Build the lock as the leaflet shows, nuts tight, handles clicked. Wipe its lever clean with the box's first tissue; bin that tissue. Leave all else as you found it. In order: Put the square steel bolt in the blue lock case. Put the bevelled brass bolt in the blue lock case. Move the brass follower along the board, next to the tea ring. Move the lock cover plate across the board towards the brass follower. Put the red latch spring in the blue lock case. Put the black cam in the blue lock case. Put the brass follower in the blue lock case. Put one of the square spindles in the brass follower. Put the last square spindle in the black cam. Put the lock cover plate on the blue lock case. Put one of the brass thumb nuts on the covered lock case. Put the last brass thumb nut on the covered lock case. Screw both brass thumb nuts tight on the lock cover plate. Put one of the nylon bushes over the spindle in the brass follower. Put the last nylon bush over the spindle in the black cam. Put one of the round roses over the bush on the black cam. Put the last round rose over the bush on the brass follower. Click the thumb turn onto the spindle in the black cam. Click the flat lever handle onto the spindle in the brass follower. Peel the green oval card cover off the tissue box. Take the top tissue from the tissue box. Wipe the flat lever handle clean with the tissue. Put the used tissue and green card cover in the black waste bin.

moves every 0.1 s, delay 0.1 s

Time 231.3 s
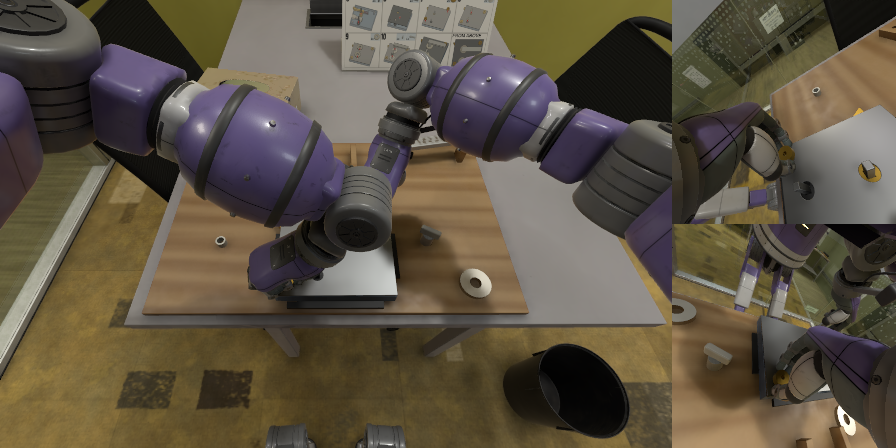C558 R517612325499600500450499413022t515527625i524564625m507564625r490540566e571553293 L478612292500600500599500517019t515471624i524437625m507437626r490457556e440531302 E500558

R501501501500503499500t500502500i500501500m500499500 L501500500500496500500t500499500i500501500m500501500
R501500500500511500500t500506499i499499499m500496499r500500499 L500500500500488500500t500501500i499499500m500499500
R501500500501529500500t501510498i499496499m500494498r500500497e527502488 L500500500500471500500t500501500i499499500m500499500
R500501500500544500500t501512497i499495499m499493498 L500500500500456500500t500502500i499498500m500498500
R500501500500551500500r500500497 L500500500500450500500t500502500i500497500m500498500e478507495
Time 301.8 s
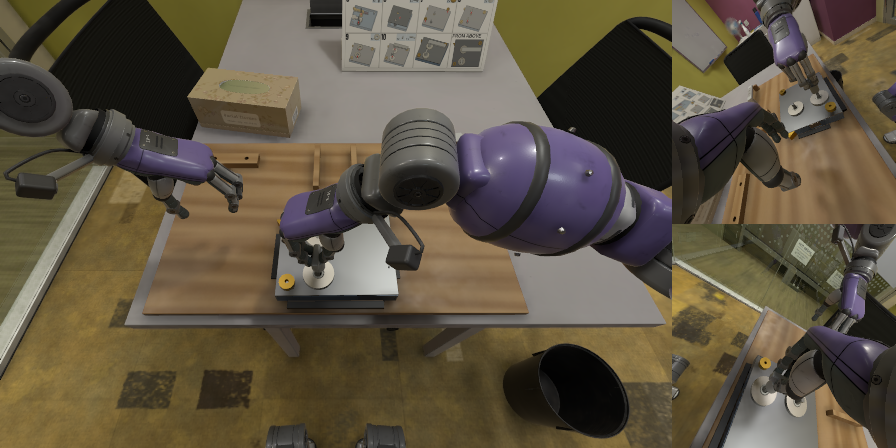C558 R490598296500600500401500515005t515535624i524554626m506556625r490543556e585563281 L448594315500600500403500474059t515490625i524416625m507416625r490460566e379522258 E500558

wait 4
R500500500500498501500
R500500500500497501500
R500500500500495502500
R500500500500494503500
R500501500500495502500
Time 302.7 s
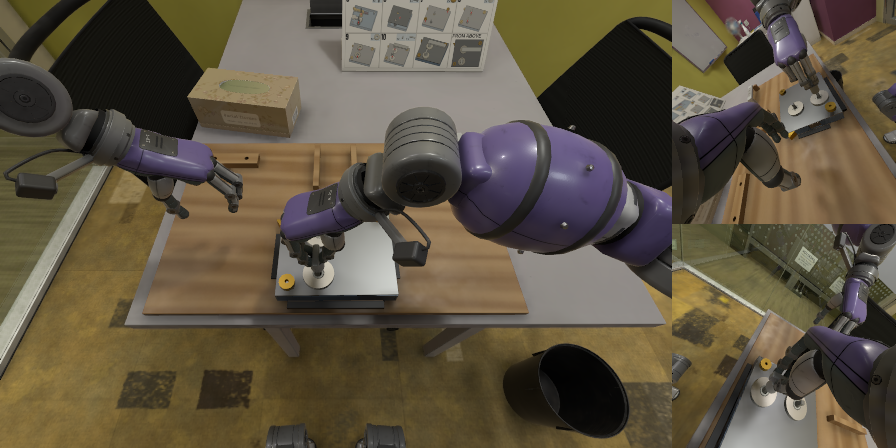C558 R490598296498600500400498509005t515535624i524554626m506556625r490543556e586563280 L448594315500600500403500474059t515490625i524416625m507416625r490460566e379522258 E500558

R500501499500496501500
hold
hold
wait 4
Ri497486494
hold
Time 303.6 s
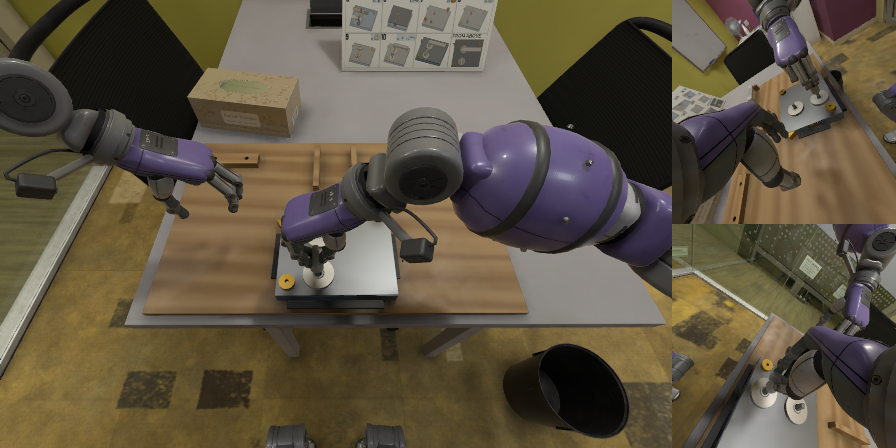C558 R490598296496600500400496505005t515535624i524554626m506556625r490543556e587563280 L448594315500600500403500474059t515490625i524416625m507416625r490460566e379522258 E500558

hold
R500500500500502500500
R500501499500504501500
R501503499
R501504500500501500500
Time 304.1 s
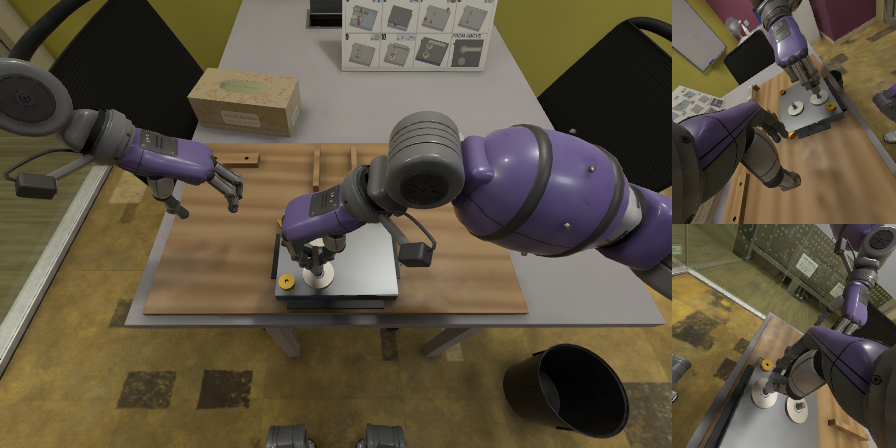C558 R490598296495600500400495508005t515535624i526553625m506556625r490543556e587563279 L448594315500600500403500474059t515490625i524416625m507416625r490460566e379522258 E500558

R500503500
hold
hold
R500500500
hold
hold
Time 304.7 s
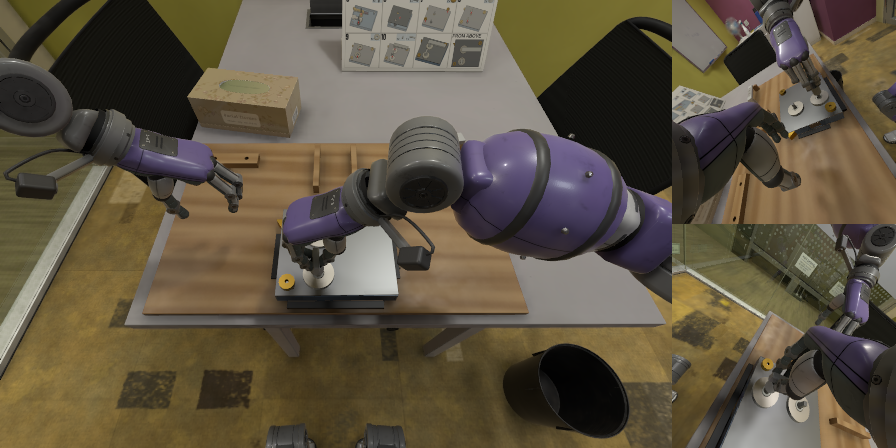C558 R490600296496600500400496509005t515535624i526553625m506556625r490543556e587564279 L448594315500600500403500474059t515490625i524416625m507416625r490460566e379522258 E500558

R500503500t506533484i493481491m499485492
R500506500t507539479i492478488m499482489
R501508500t507541478i493477488m500481489
R501509500
R500510500
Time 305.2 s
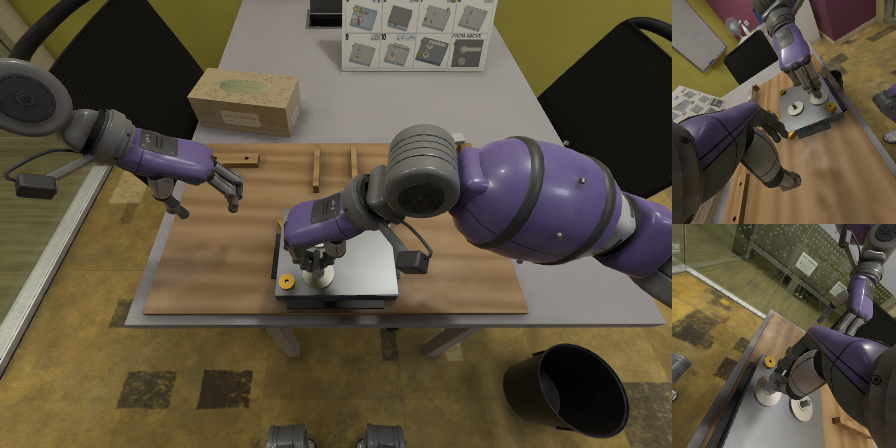C558 R490602296496600500400496509004t515535624i523553626m505555625r490543556e587565278 L448594315500600500403500474059t515490625i524416625m507416625r490460566e379522258 E500558

R500510500
R501510500
R501511500
R501512500t505540478i496478489
hold
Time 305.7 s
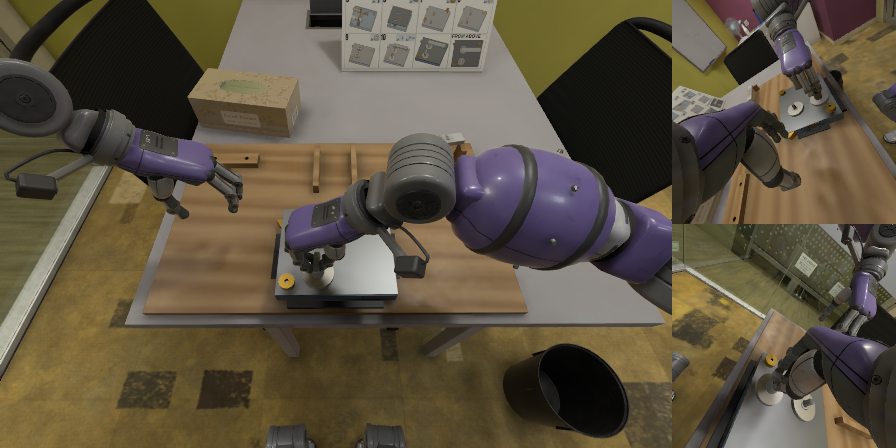C558 R490604296495600501401495509004t515536624i523554626m505555625r490543556e587566277 L448594315500600500403500474059t515490625i524416625m507416625r490460566e379522258 E500558

hold
R501508501
R502504501e501498502
R501501500e501497502
R501499500
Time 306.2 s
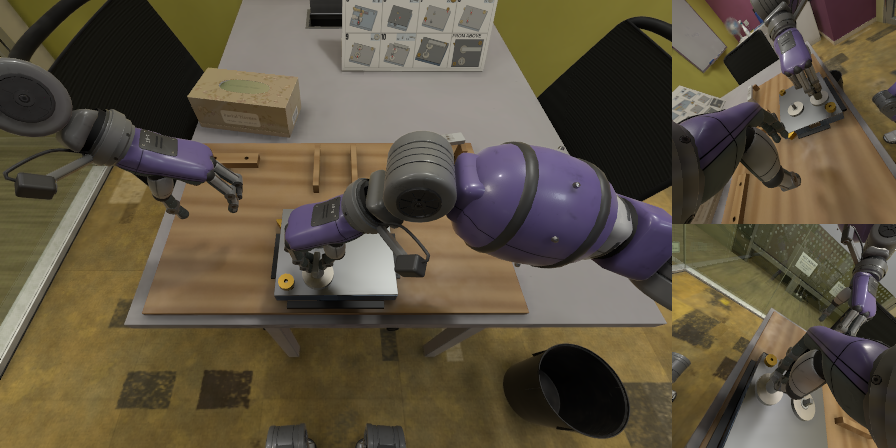C558 R490603296495600500400495509004t515536624i522554626m505555625r490543556e587565278 L448594315500600500403500474059t515490625i524416625m507416625r490460566e379522258 E500558

R501499500
hold
R500499500
hold
hold
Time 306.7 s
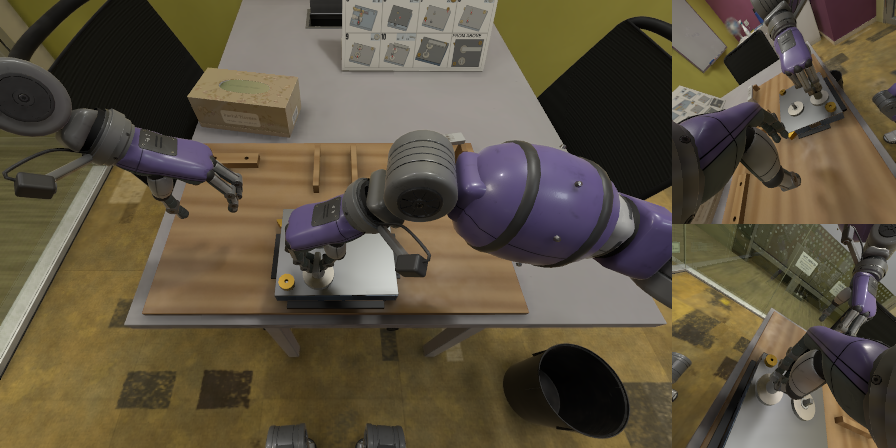C558 R490603296495600500400495509004t515536624i522554626m505555625r490543556e588565278 L448594315500600500403500474059t515490625i524416625m507416625r490460566e379522258 E500558

R500499501
R500498501
hold
hold
hold
R500497499
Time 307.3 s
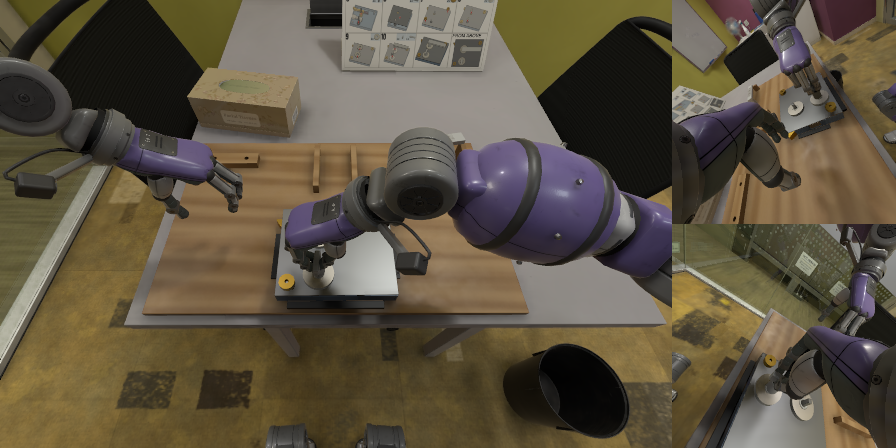C558 R490603296496600500400496509004t515536624i522554626m505555625r490543556e587565278 L448594315500600500403500474059t515490625i524416625m507416625r490460566e379522258 E500558

R500494500
R500492500
R500491500
R500492500
R500494500
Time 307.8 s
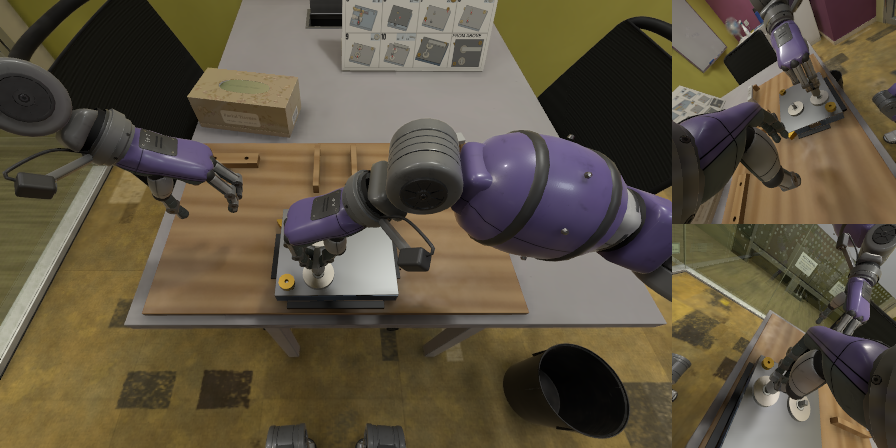C558 R490600296496600500400496509004t515536624i522554626m505555625r490543556e588563279 L448594315500600500403500474059t515490625i524416625m507416625r490460566e379522258 E500558

R500496500
hold
R500500500
hold
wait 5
R500500500499498500500
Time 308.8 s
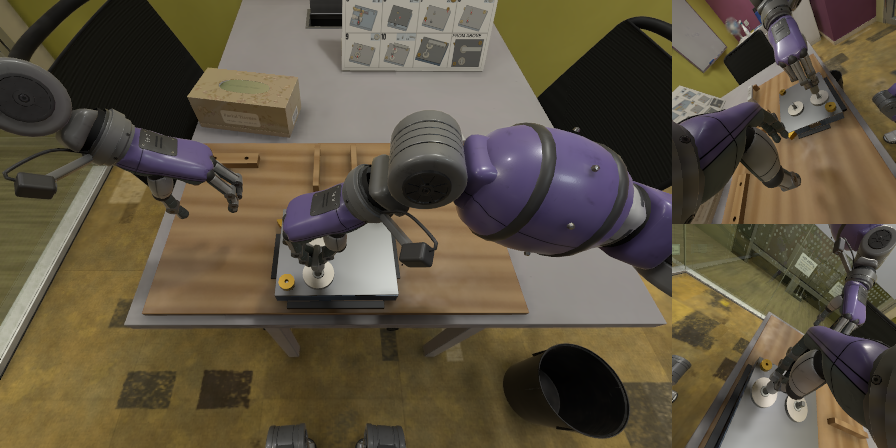C558 R490598296496600500400496509004t515536624i522554626m505555625r490543556e587563279 L448594315500600500403500474059t515490625i524416625m507416625r490460566e379522258 E500558

R500499500499495501500
R500499500499493501500
R500499500499492501500
R500499500499491501500
R500499500499491500500
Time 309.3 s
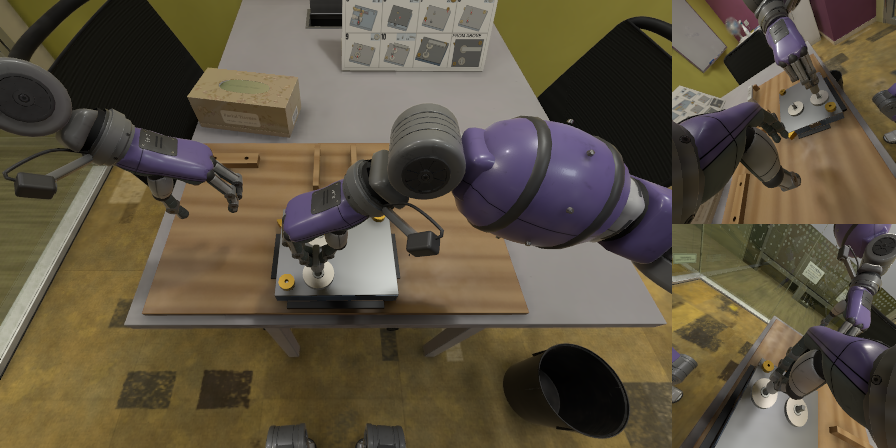C558 R490598296494600498400494499004t515536624i522554626m505555625r490543556e587562280 L448594315500600500403500474059t515490625i524416625m507416625r490460566e379522258 E500558

R500501500499493500500
R500501500499496500500
R500501500
hold
hold
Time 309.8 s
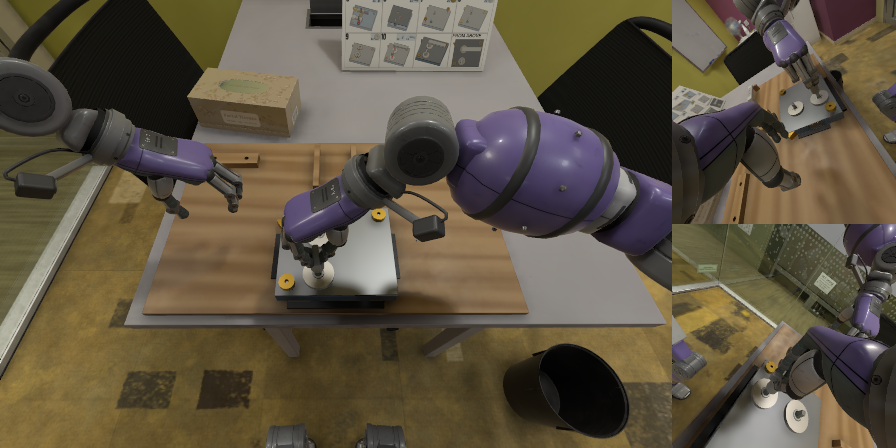C558 R490598296494600496401494489004t515536624i522554626m505555625r490543556e586561281 L448594315500600500403500474059t515490625i524416625m507416625r490460566e379522258 E500558

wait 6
R500501500500498500500
R499502500500497500500
R499503501
R500504501
hold
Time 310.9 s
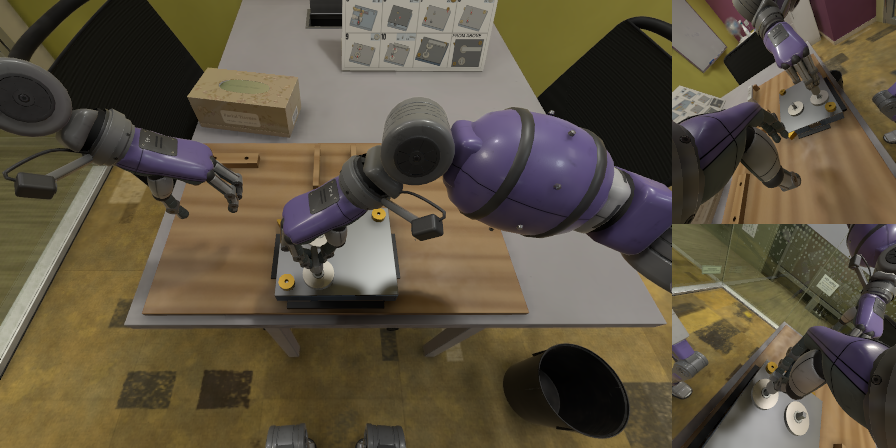C558 R490599296495600496401494486004t515536624i522554626m505555625r490543556e585562281 L448594315500600500403500474059t515490625i524416625m507416625r490460566e379522258 E500558

hold
hold
R500503500500501500500
R500505500500503500500
R501507500500505500500
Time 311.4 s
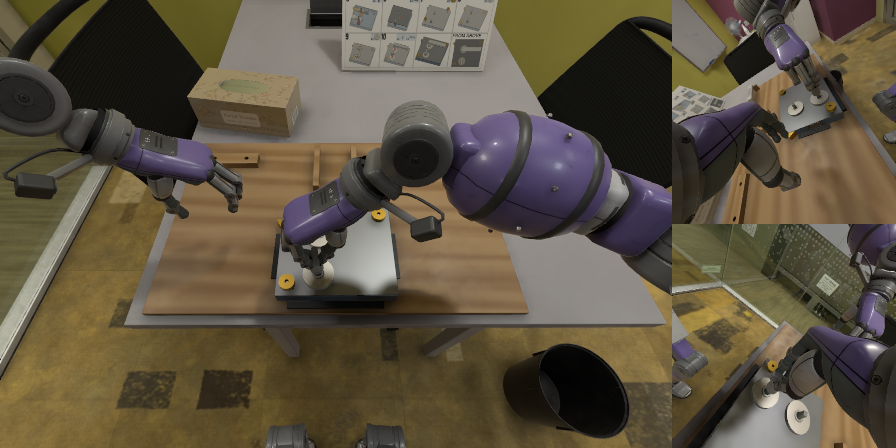C558 R490600296495600496401494487004t515536624i522554626m505555625r490543556e585562281 L448594315500600500403500474059t515490625i524416625m507416625r490460566e379522258 E500558

R501508500500505500500
R500507500500505500500
R499505500500504500500
hold
R500501500
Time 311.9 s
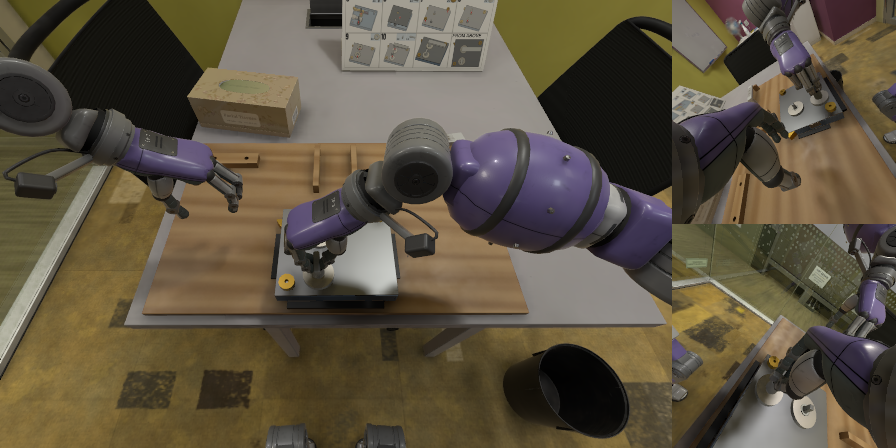C558 R490604296494600496400494495004t515536624i522554626m505555625r490543556e586564279 L448594315500600500403500474059t515490625i524416625m507416625r490460566e379522258 E500558

hold
hold
Rt502522492i499488496m500490495
Rt500499500i500499500m500499500
Ri499501500m500501500
Rt500499500i499502500m500502500
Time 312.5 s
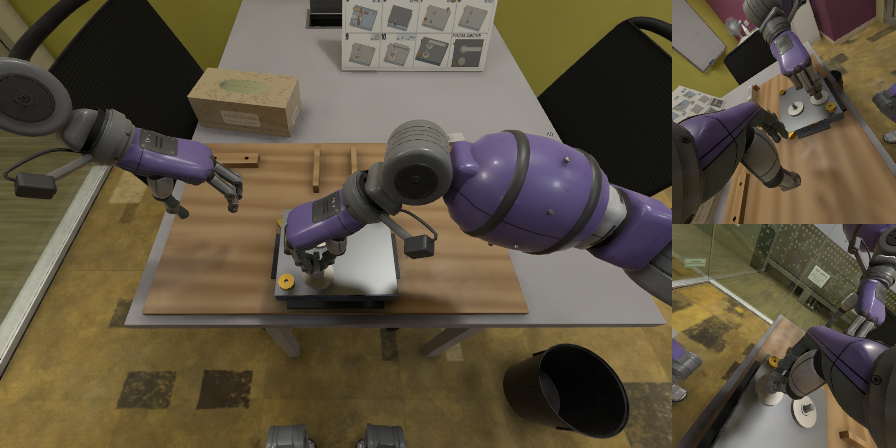C558 R490604296494600496400494496006t515535625i523555626m505555625r490543556e586564279 L448594315500600500403500474059t515490625i524416625m507416625r490460566e379522258 E500558

Rt500499499i499502499m500502499
Rt500498499i500502499m500502499
Rt500494500i500508499m500507500r500499504
Rt500496501i501507500m501506501r500497506
Rt500498500r500497507
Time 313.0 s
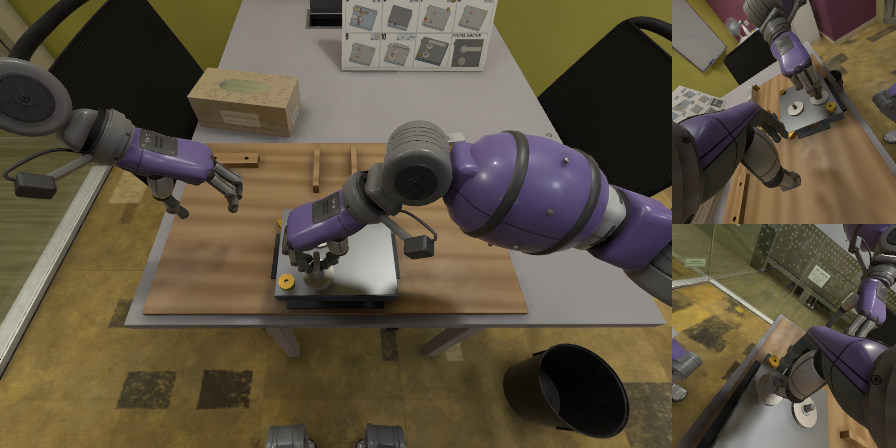C558 R490604296494600496400494496014t515531624i522559625m505560625r490543557e586564279 L448594315500600500403500474059t515490625i524416625m507416625r490460566e379522258 E500558

Rt500501500i501501500r500499505
R500497500r500500504
R500492500502500498500
R501489501503500496500
R500489501503500496500
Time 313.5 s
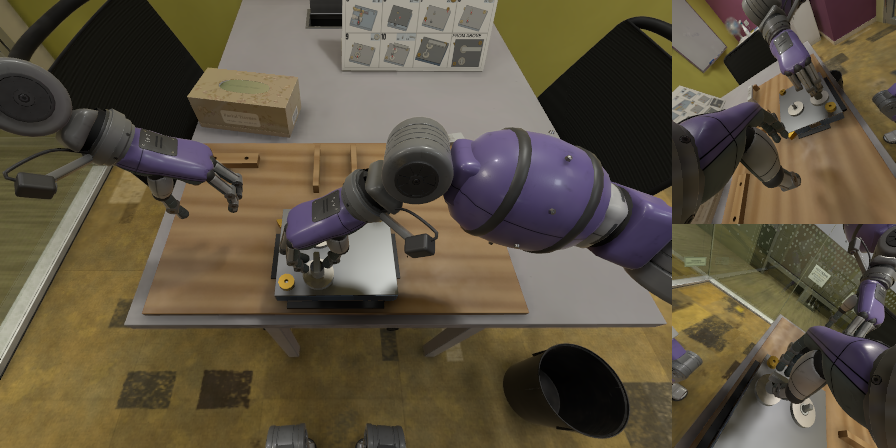C558 R490602296495600497400495496019t515530624i523564625m506564625r490540565e586564280 L448594315500600500403500474059t515490625i524416625m507416625r490460566e379522258 E500558

R500492501502500497500
R500496500
hold
hold
Rt500505500i500495500m500495500
hold
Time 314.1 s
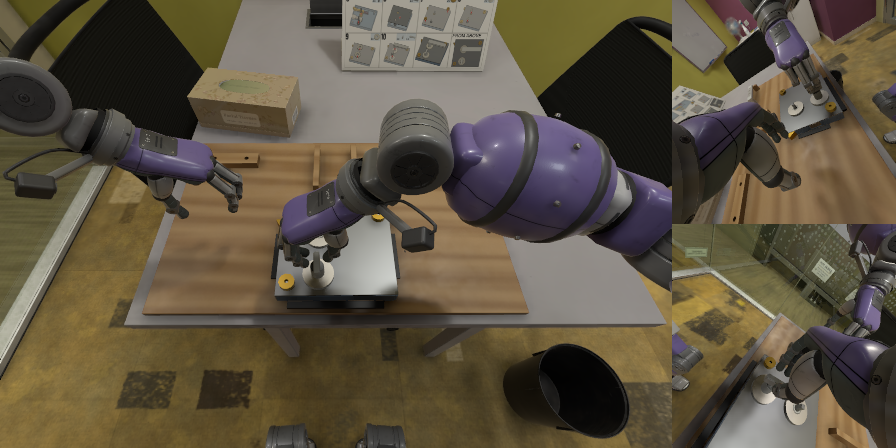C558 R490599297500600500400500495019t515530624i523564625m506564625r490540566e585562282 L448594315500600500403500474059t515490625i524416625m507416625r490460566e379522258 E500558

Rt500505500i500495500m500494500
Rt500504500i500495500m500494500
Rt500504500i500495500m500494500
Rt500504500i500495500m500494500
Rt500504500i500494500
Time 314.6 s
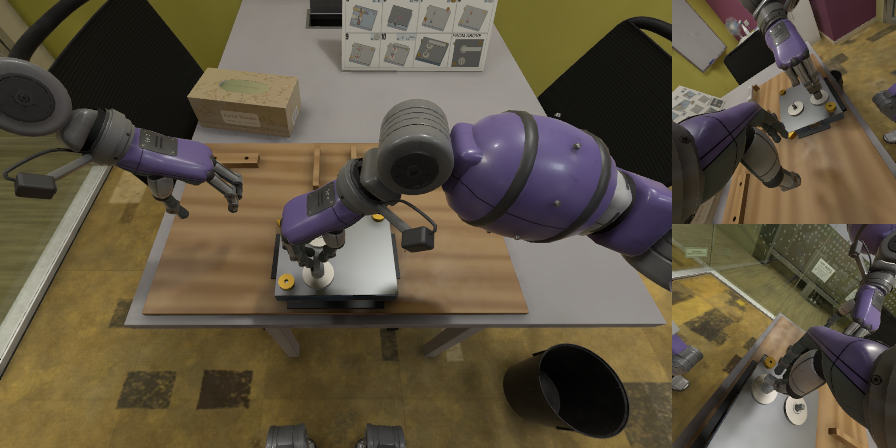C558 R490599297500600500400500495004t515537624i523556626m506554626r490540566e585562282 L448594315500600500403500474059t515490625i524416625m507416625r490460566e379522258 E500558

Rt500504500
R500501500t500503499i500497499m500497499
R500504500t501516493i498491496m499492495r500500499
R500506500t503529486i496485493m499486492r500500497
R500508500t502522490i497489495m499490494
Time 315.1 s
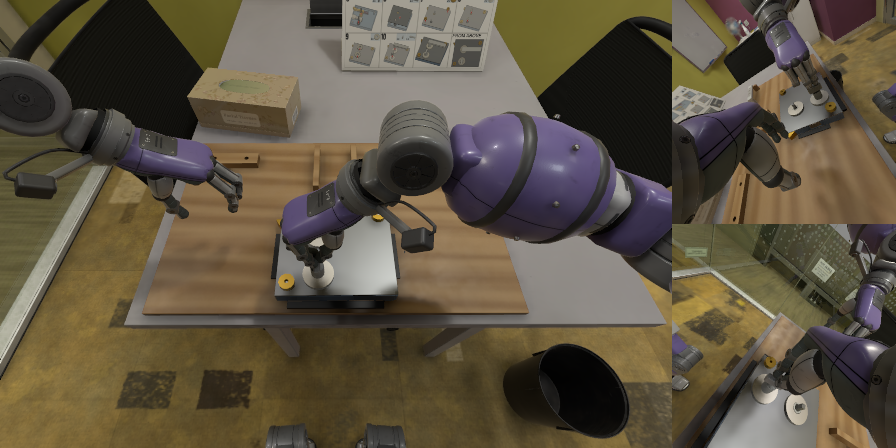C558 R490600297500600500400500495000t515542624i524550625m506549625r490540565e585562282 L448594315500600500403500474059t515490625i524416625m507416625r490460566e379522258 E500558

R501511500t502512496i498494498m500495498r500500497
R502513500t502512496i497494498m502496498r500500497
Rt504525487i495487494m502490494
R502513499t505531481i493481490m499486491r500500497
R502513499t504529482
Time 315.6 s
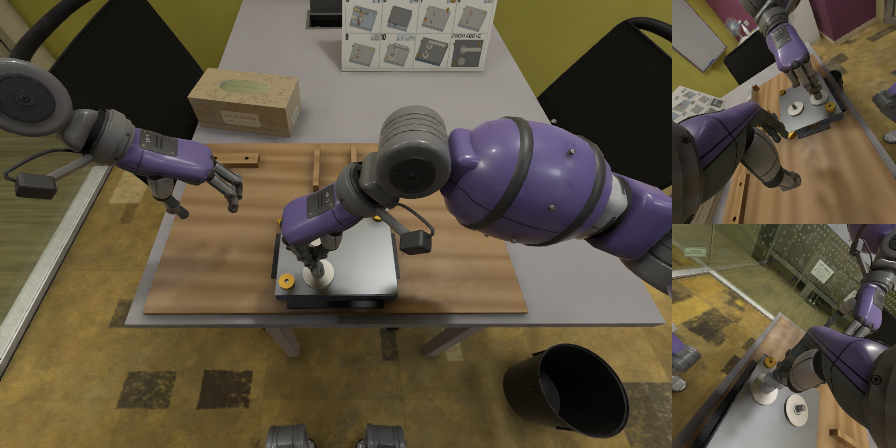C558 R490600297499600501400499495000t516548622i524551626m505547623r490540560e585562282 L448594315500600500403500474059t515490625i524416625m507416625r490460566e379522258 E500558

Rt505531480i494478489m499484490r500501497
Ri493480490
hold
Rt505528482r500501499
Rm499492495
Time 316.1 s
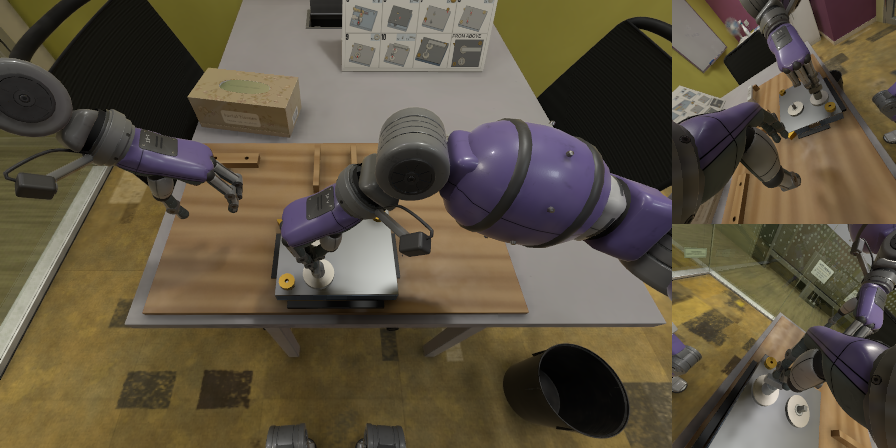C558 R490601297499600500400499495000t515551620i524549625m505539619r490541557e585563281 L448594315500600500403500474059t515490625i524416625m507416625r490460566e379522258 E500558

Rr500502499
hold
hold
R503512501
hold
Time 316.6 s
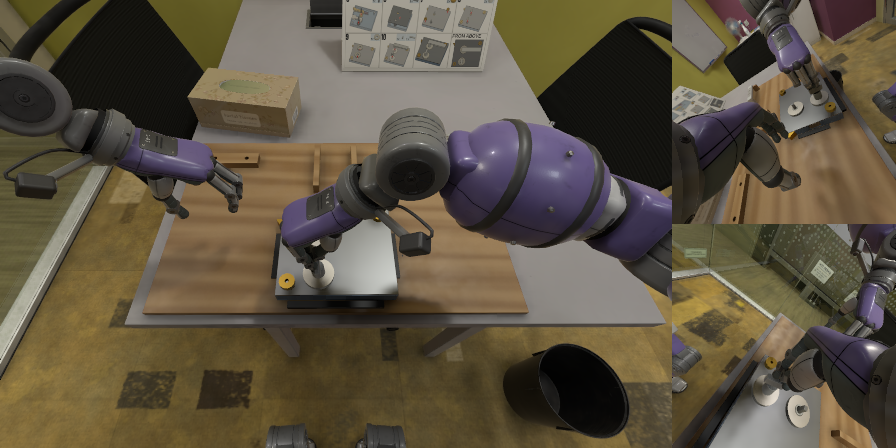C558 R490601297499600500400499495000t515552620i524549625m505539619r490543556e585563281 L448594315500600500403500474059t515490625i524416625m507416625r490460566e379522258 E500558

hold
R503508501
R503503501e501496502
R502500501t504522487i494485492m500497497
R501497500
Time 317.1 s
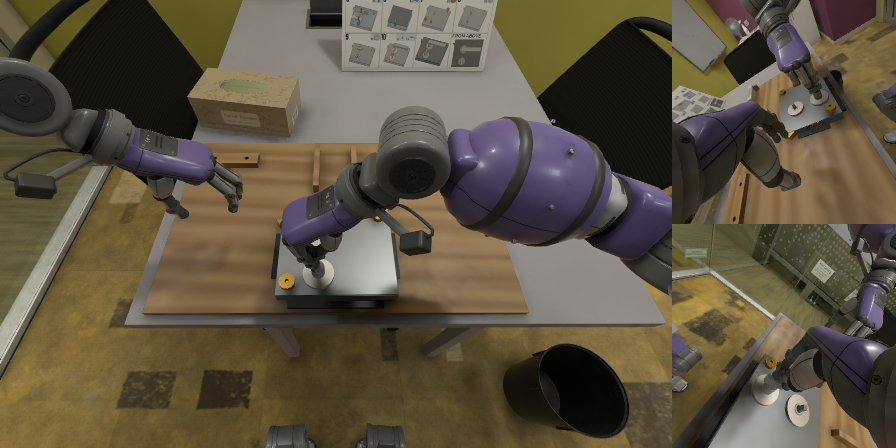C558 R490600297499600500400499495000t515552620i524548625m505539619r490543556e585562282 L448594315500600500403500474059t515490625i524416625m507416625r490460566e379522258 E500558

R501497499t503512493i496493496m500503500r500499503
Rt501492501i499506500m501515504r500497506
R500499500t500478505i500513502m501522506r500498506
Rt500476505i501513501m501521507r500499506
Rt499477506i501512501m501520508r500499505
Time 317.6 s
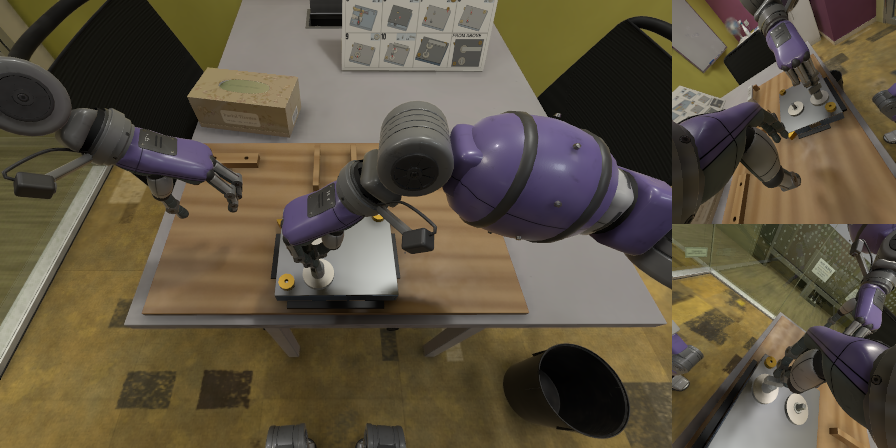C558 R490599296500600500400500496000t516553618i524552624m505544617r490541561e585561282 L448593315500600500403500474059t515490625i524416625m507416625r490460566e379522258 E500558

Ri499506500
hold
R500501500
R500505500
R500509500
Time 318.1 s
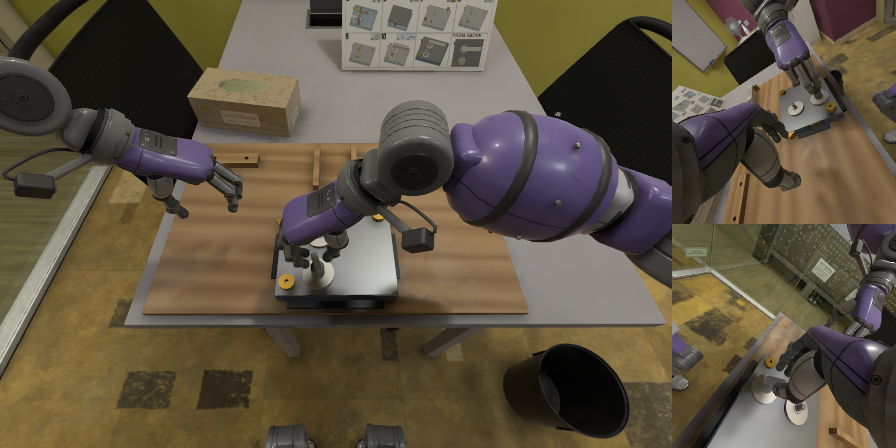C558 R490599296500600500400500495018t515530624i524563625m506563625r490540566e585561282 L448594315500600500403500474059t515490625i524416625m507416625r490460566e379522258 E500558

R500510500
R500509500
R500506500
hold
hold
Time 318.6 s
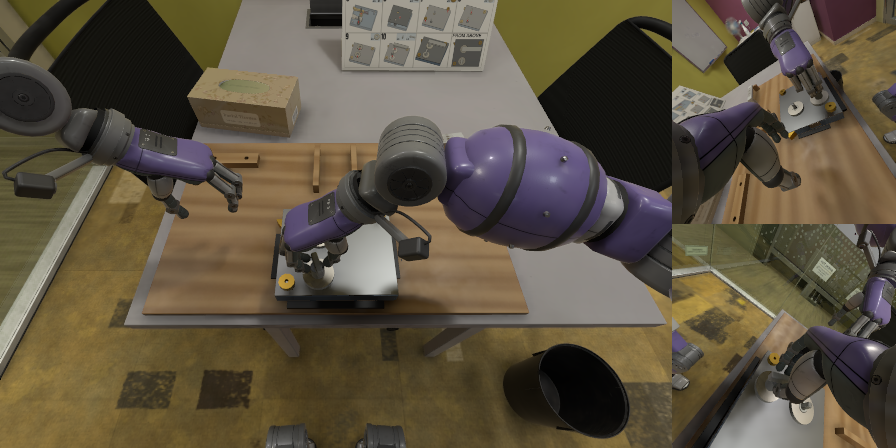C558 R490604296500600500400500495019t515530624i524563625m506563625r490540566e585563281 L448594315500600500403500474059t515490625i524416625m507416625r490460566e379522258 E500558

Rt500502500i500498500m500498500
Rt500504500i500496500m500496500
Rt500504500i500496500m500496500
Rt500504500i500496500m500496500
Rt500504500i500496500m500495500
Rt500504500i500495500m500495500
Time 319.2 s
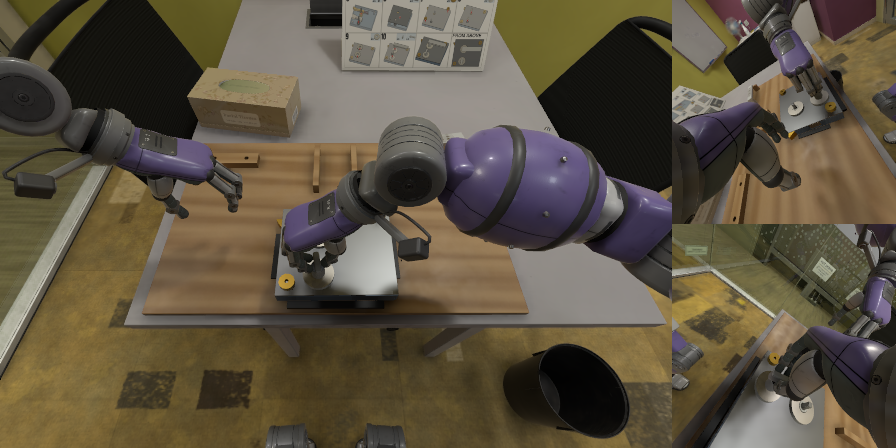C558 R490604296500600500400500495010t515534624i524559625m506559625r490540566e585563281 L448594315500600500403500474059t515490625i524416625m507416625r490460566e379522258 E500558

Rt500499500i500495500m500501500
Rt501515495i499494498m500494497r500501499
Rt504530486i497488494m499487492r500500497
Rt506540478i496483491m499480489
Rt506537479i496482491r500500497
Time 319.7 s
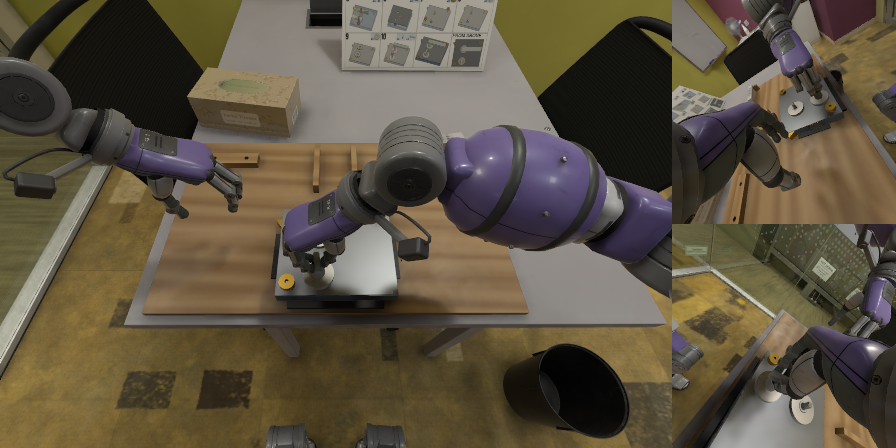C558 R490604296500600500400500495005t515537624i524556625m506557625r490540565e585563281 L448594315500600500403500474059t515490625i524416625m507416625r490460566e379522258 E500558

Ri495480490r500500497
Rr500500497
Rm501481489r500500497
Rt505538479i493483491r500501497
hold
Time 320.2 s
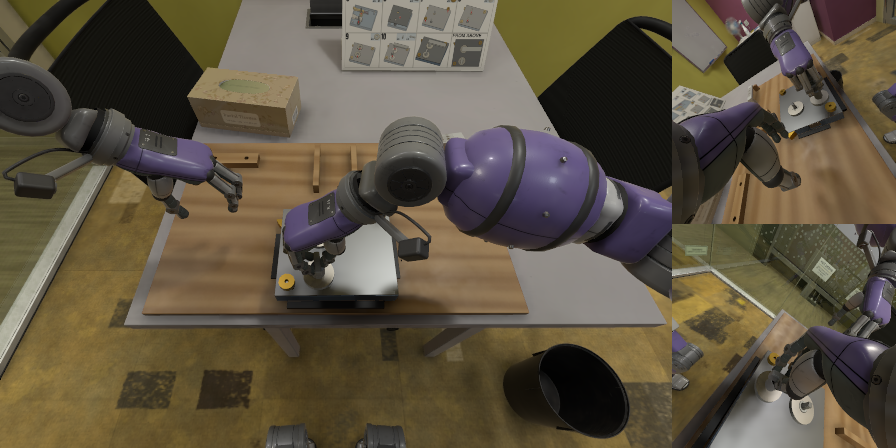C558 R490604297500600500400500495004t515537624i528554624m504556625r490540560e585563281 L448594315500600500403500474059t515490625i524416625m507416625r490460566e379522258 E500558

R500499500
R500498500t507539479i491485493r500501498
R500498500
hold
Rt508538478i493482491r500502499
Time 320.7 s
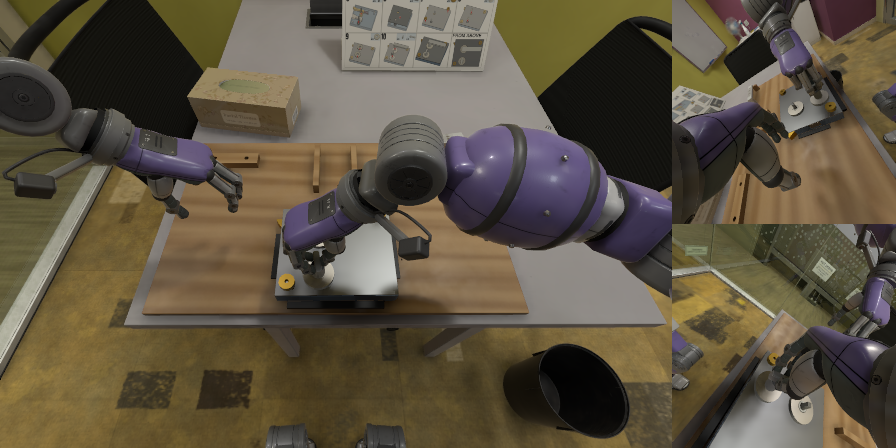C558 R490603297500600500400500495004t514537624i527554624m505557625r490542556e585563281 L448594315500600500403500474059t515490625i524416625m507416625r490460566e379522258 E500558

hold
hold
hold
Rt506537480i498478490m500482490
R500499500
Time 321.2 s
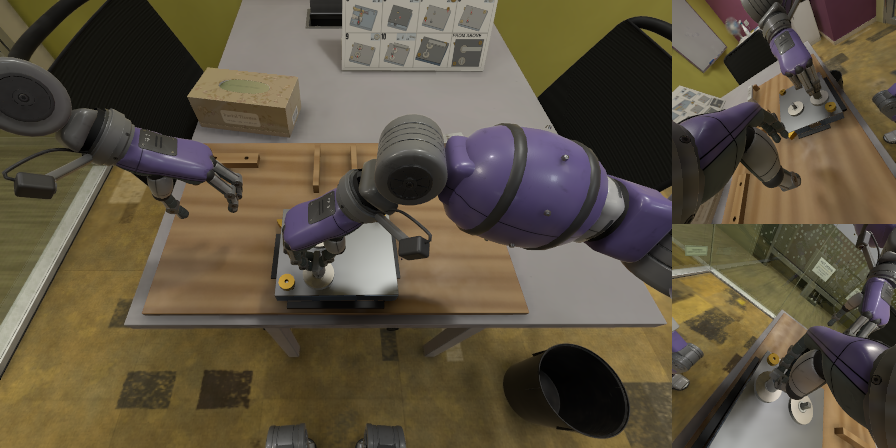C558 R490603297500600500400500495004t516538623i521558625m505555624r490544555e585563281 L448594315500600500403500474059t515490625i524416625m507416625r490460566e379522258 E500558

hold
R500498500
hold
hold
Rt504536480i498477489m500483490
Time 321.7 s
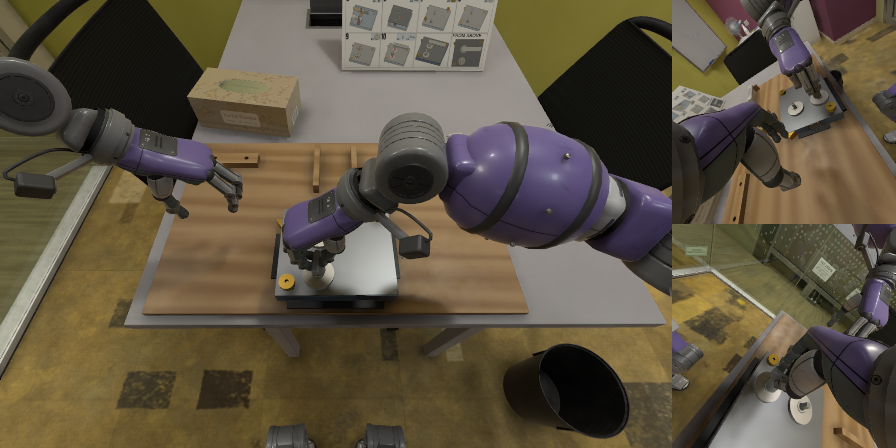C558 R490602297500600500400500495004t516538623i522558626m505555625r490544555e585562281 L448594315500600500403500474059t515490625i524416625m507416625r490460566e379522258 E500558

hold
R500499500
R500497500
R500494500
R500492500t502536480m498484491
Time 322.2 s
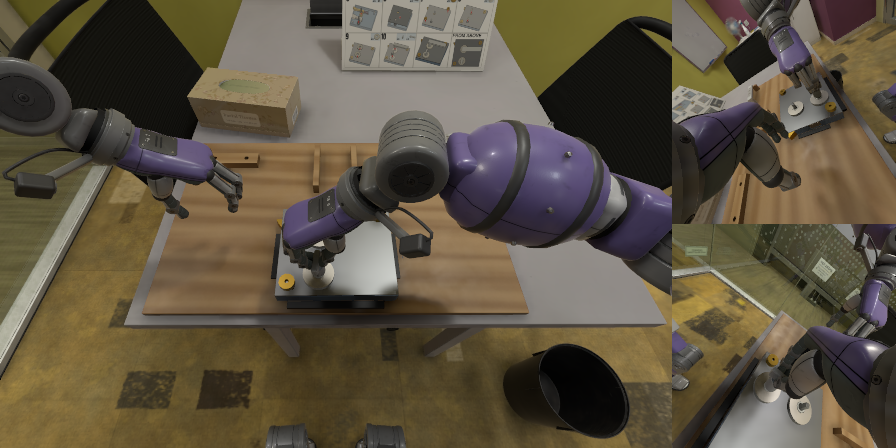C558 R490602297500600500400500495003t517538623i521558625m507555624r490544555e585562281 L448594315500600500403500474059t515490625i524416625m507416625r490460566e379522258 E500558

R500491500
R500493500
R500495500
Rt502535480i499477489m501483490
hold
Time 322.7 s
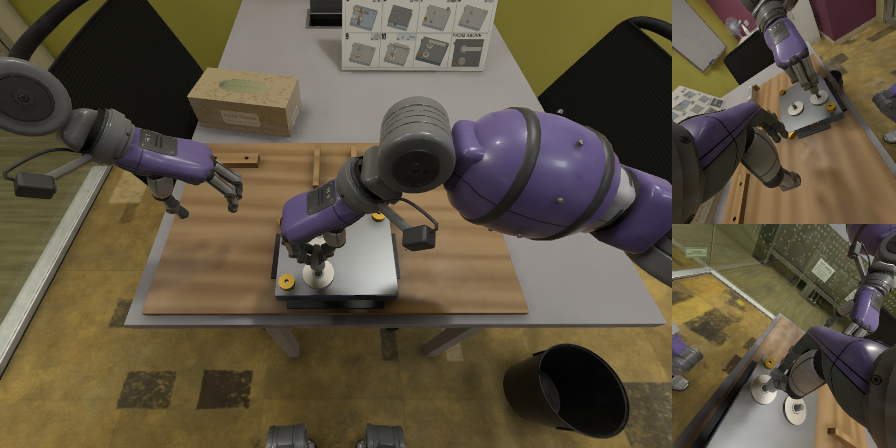C558 R490598297500600500400500495003t516538623i520558625m503555624r490544555e585561282 L448594315500600500403500474059t515490625i524416625m507416625r490460566e379522258 E500558

hold
hold
Ri496481490m496483490
hold
Rt503537480i495482492m496482490
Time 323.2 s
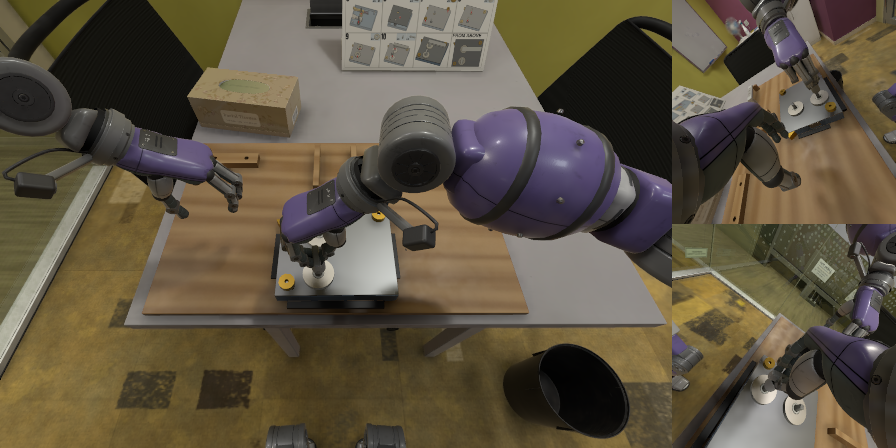C558 R490598297500600500400500495003t514537623i527554624m508558625r490544555e585561282 L448594315500600500403500474059t515490625i524416625m507416625r490460566e379522258 E500558

Ri493486493m498479488
Rt507537480i492488494
hold
Rt510536480m499477487
Ri495484492
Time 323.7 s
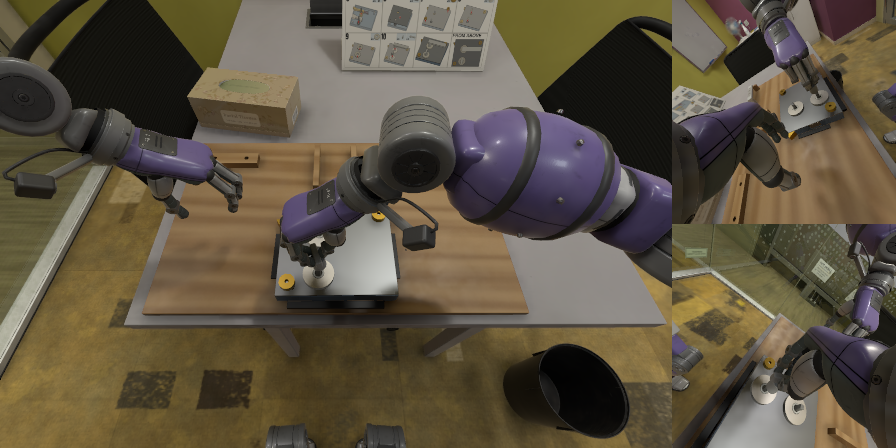C558 R490598297500600500400500495003t510538623i524554624m505559626r490544555e585561282 L448594315500600500403500474059t515490625i524416625m507416625r490460566e379522258 E500558

hold
R500499499502499501500i499481491m500479488
R499499498504499502500i503479490m500483490
R499499497505499503500
R500499497505499503500
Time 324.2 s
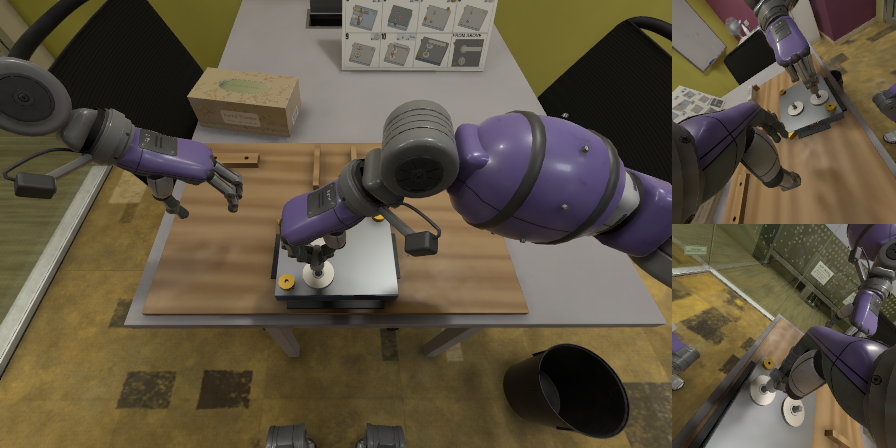C558 R490598296498600504400498494003t517537624i521556625m507554624r490544555e586561282 L448594315500600500403500474059t515490625i524416625m507416625r490460566e379522258 E500558

R500500499504499502500t502538480i497480491m497484491
R499501499502499501500
hold
R500501500t503538479i495483491m496482489
hold
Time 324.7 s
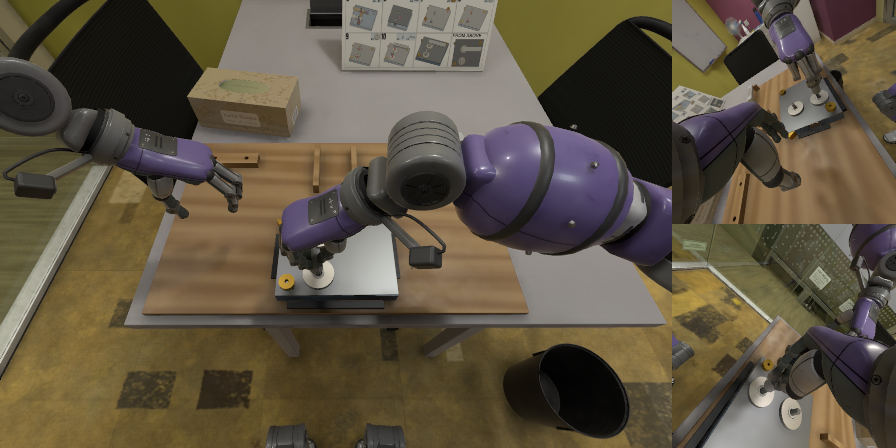C558 R490598296495599509400496493004t515537624i525554625m509556625r490544555e587562280 L448594315500600500403500474059t515490625i524416625m507416625r490460566e379522258 E500558

hold
hold
hold
hold
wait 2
R500500501499502501500
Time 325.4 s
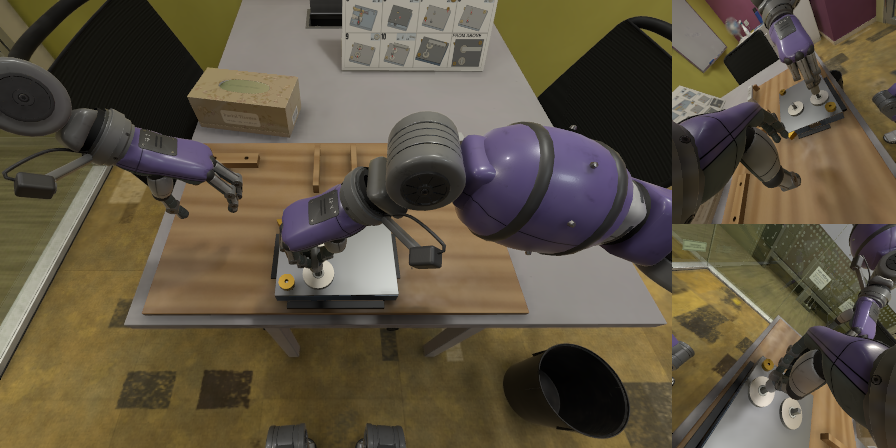C558 R490598296495599509400496493004t514537624i523555624m506556625r490544555e587562280 L448594315500600500403500474059t515490625i524416625m507416625r490460566e379522258 E500558

R501500501498504501500
R501500502496505501500
R501499502495505501500
R501500503495506501500
R501500503496505501500
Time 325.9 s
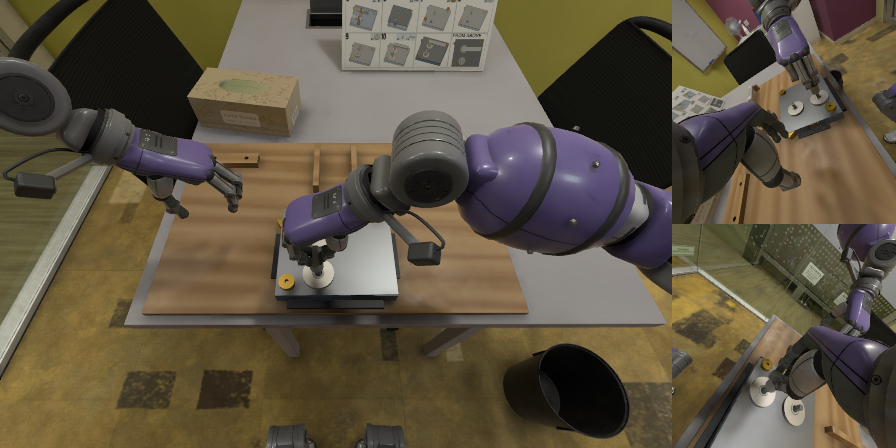C558 R490598296494600503400494501004t514537624i523555624m506556625r490544555e588562279 L448594315500600500403500474059t515490625i524416625m507416625r490460566e379522258 E500558

R501502501498503500500
R500505500
hold
hold
hold
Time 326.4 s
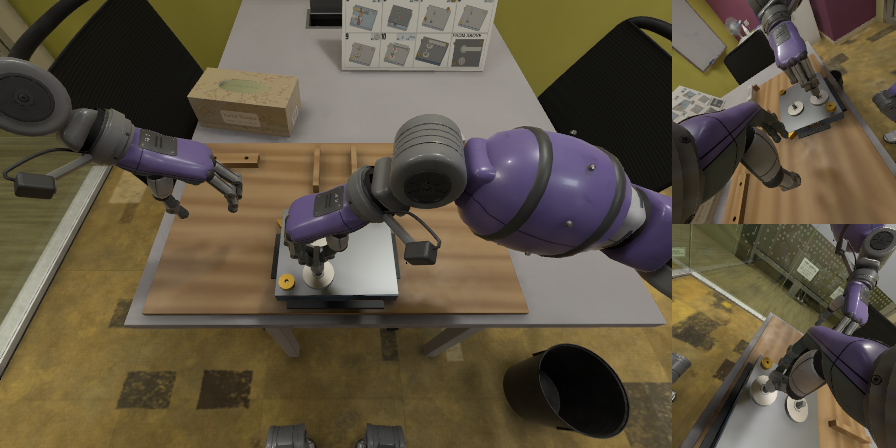C558 R490599297494600500400494505004t514537624i523555624m506556625r490544555e588563278 L448594315500600500403500474059t515490625i524416625m507416625r490460566e379522258 E500558

R500502500
R500505500500501500500
R500507500
R501508500500501500500
R501507500500501500500
R500505500500501500500
